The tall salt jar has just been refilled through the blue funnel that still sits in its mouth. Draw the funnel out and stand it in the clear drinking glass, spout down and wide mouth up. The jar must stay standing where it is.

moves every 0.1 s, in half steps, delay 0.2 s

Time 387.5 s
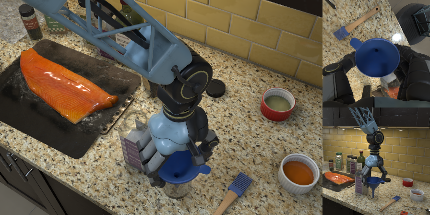C552 R505677355499600496405498470094t500439676i530549678m500557678r470549678e442517320

hold
hold
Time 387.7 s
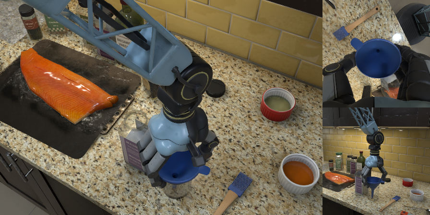C552 R505677355500600496405498470093t500440676i530548678m500556678r470548678e442517320

R500500500t500504500i500499500m500495500r500499500
R500502500t500499500i500501500m500500499r500501500e505502492
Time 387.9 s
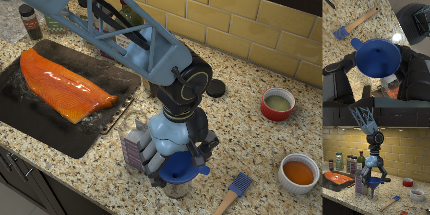C552 R505677355500600496405498470092t500441676i530548678m500556678r470547678e442517320

Rm500501500e507502492
Rt500499500i500501500r500501500
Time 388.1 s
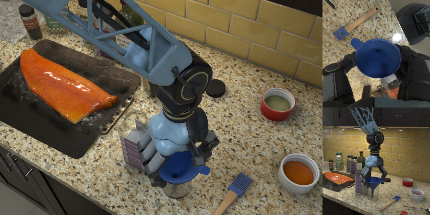C552 R505677355500600497405499470093t500440676i530548678m500557678r470548678e442517320

Rt500499500i500501500m500501500r500502500
R498498500t500499500i500502500r500502500e503500490
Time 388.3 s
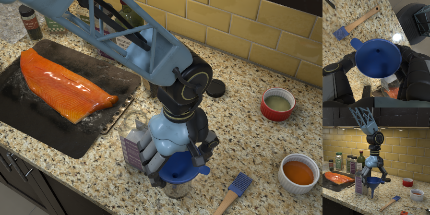C552 R505677355500600497405499470096t500439676i530549678m500558678r470548678e443518319

R500496500t500495500i500506500m500504500r500506500e501500490
R500494498t500491500i500512500m500508500r500512500e499498492
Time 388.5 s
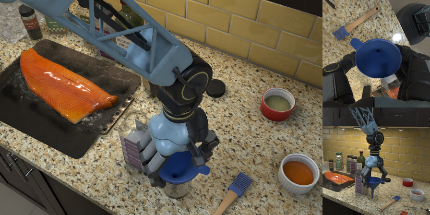C552 R505677355500600497405499470097t500438675i530549678m500559678r470549678e443518319

R500494500t500487500i500516500m500512500r500516500e496498498
R500492500t500488500i500516500m500511500r500516500e496496498
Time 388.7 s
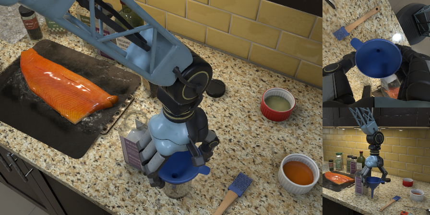C552 R505677355500600497405499470101t500436676i530552678m500561678r470553678e443518318

R500490500t500489500i500514500m500510500r500514500e494496498
R500488500t500490500i500512500m500509500r500512500e492496495
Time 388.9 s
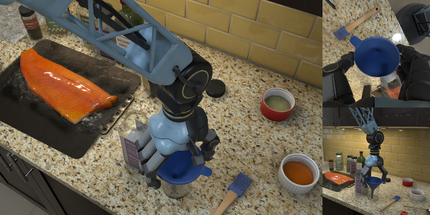C552 R505676355500600497405498470117t500428676i530563678m500569678r470563678e443517318

R500484500t500493501i500511500m500510500r500511500e490494495
R500480500t500493501i500510500m500509500r500510500e486492495
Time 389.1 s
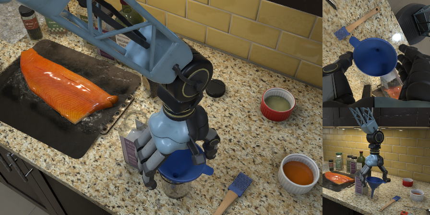C552 R505675355499600497405498470129t500422676i530572679m500574678r470572679e442517317

R500472502t500494500m500505500e480490493
R498462502m500501500e475488490
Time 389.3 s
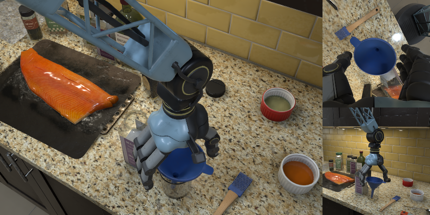C552 R505673355500600497405499470140t500418676i530579679m500581678r470579679e441516317

R500444502t500499499
R500430500t500501500
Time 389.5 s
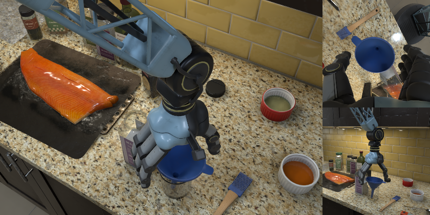C552 R505670355500600497405499470147t500414676i530583678m500584678r470583678e440515316

R500430500t500501500
R498438500498500500500
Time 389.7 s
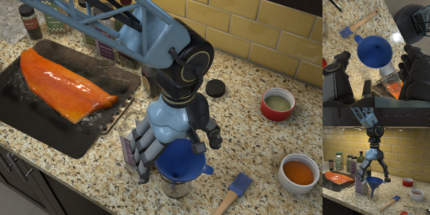C552 R505664355500600497405499470146t500414676i530584678m500584678r470584678e436514315

R500454500
R500470502
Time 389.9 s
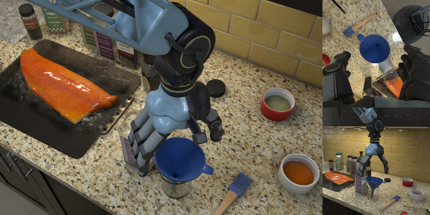C552 R505657355500600497405499470146t500414676i530584678m500584678r470584678e431511313

R500486500
R500496500
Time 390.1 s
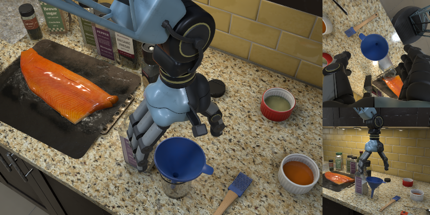C552 R505653355500600496405499470146t500414676i530584678m500584678r470584678e428510312

hold
hold
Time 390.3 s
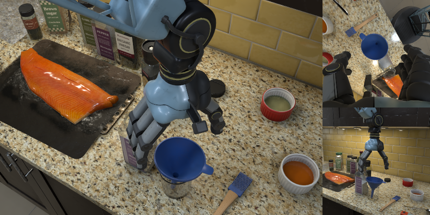C552 R505652355500600496405499470146t500414676i530584678m500584678r470584678e427510312

hold
hold
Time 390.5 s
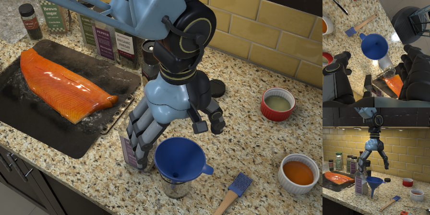C552 R505652355500600496405499470146t500414676i530584678m500584678r470584678e427510312

hold
hold
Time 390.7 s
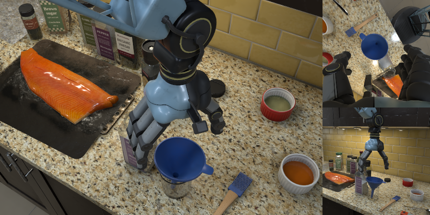C552 R505652355500600496405499470146t500414676i530584678m500584678r470584678e427510312

hold
hold
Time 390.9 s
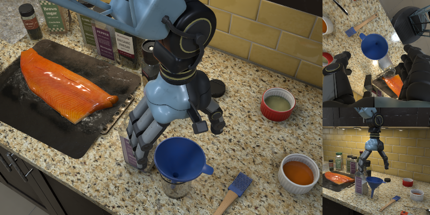C552 R505652355500600496405499470146t500414676i530584678m500584678r470584678e427510312

hold
hold
